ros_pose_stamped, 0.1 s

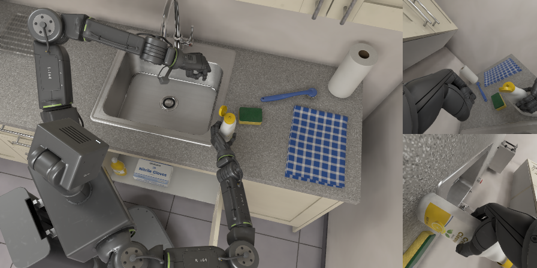R 577 58 1016, 86 44 -26, -46 89 -1, 53, tips 13 7 104, 18 71 105, 3 73 105, -10 72 102, -23 77 91. L 536 173 1251, 28 -14 -95, -86 40 -31, 0, tips 18 -38 68, 14 -40 104, 5 -37 62, -9 -34 55, -19 -33 50. Camera 167 -354 2165, 25 35 -90, 85 -53 3
right_pose: {position: {x: 0.5770, y: 0.0583, z: 1.0162}, orientation: {x: -0.190, y: 0.770, z: 0.143, w: 0.592}}
right_gripper: {position: 0.0526}
right_thumb: {thumb_x: 0.0129, thumb_y: 0.0068, thumb_z: 0.1044}
right_index: {index_x: 0.0175, index_y: 0.0714, index_z: 0.1053}
right_middle: {middle_x: 0.0035, middle_y: 0.0726, middle_z: 0.1052}
right_ring: {ring_x: -0.0104, ring_y: 0.0724, ring_z: 0.1021}
right_little: {little_x: -0.0230, little_y: 0.0774, little_z: 0.0906}
left_pose: {position: {x: 0.5358, y: 0.1730, z: 1.2511}, orientation: {x: -0.531, y: 0.832, z: -0.135, w: 0.080}}
left_gripper: {position: 0.0000}
left_thumb: {thumb_x: 0.0180, thumb_y: -0.0375, thumb_z: 0.0677}
left_index: {index_x: 0.0144, index_y: -0.0402, index_z: 0.1045}
left_middle: {middle_x: 0.0052, middle_y: -0.0366, middle_z: 0.0622}
left_ring: {ring_x: -0.0087, ring_y: -0.0339, ring_z: 0.0553}
left_little: {little_x: -0.0187, little_y: -0.0329, little_z: 0.0504}

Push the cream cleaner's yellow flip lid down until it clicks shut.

right_pose: {position: {x: 0.5772, y: 0.0584, z: 1.0160}, orientation: {x: -0.190, y: 0.770, z: 0.143, w: 0.592}}
right_gripper: {position: 0.0436}
right_thumb: {thumb_x: 0.0129, thumb_y: 0.0118, thumb_z: 0.1044}
right_index: {index_x: 0.0175, index_y: 0.0664, index_z: 0.1053}
right_middle: {middle_x: 0.0035, middle_y: 0.0676, middle_z: 0.1052}
right_ring: {ring_x: -0.0104, ring_y: 0.0674, ring_z: 0.1021}
right_little: {little_x: -0.0230, little_y: 0.0689, little_z: 0.0920}
left_pose: {position: {x: 0.5435, y: 0.1398, z: 1.2226}, orientation: {x: -0.496, y: 0.849, z: -0.158, w: 0.088}}
left_thumb: {thumb_x: 0.0182, thumb_y: -0.0378, thumb_z: 0.0681}
left_index: {index_x: 0.0141, index_y: -0.0409, index_z: 0.1049}
left_middle: {middle_x: 0.0054, middle_y: -0.0365, middle_z: 0.0627}
left_ring: {ring_x: -0.0087, ring_y: -0.0339, ring_z: 0.0552}
left_little: {little_x: -0.0186, little_y: -0.0325, little_z: 0.0506}
